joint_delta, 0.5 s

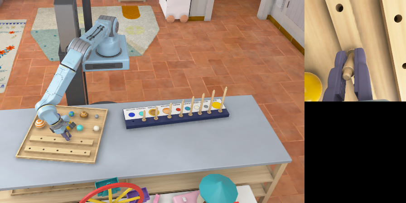R joints 109 76 -20 58 29 75 30, -176 -613 50, 40 -12 -91, -29 -96 0, 11. Torso joints 511. Camera 27 -1695 1199, 15 75 -65, 99 -15 5

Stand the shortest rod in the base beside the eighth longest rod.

R466421499605511476497489
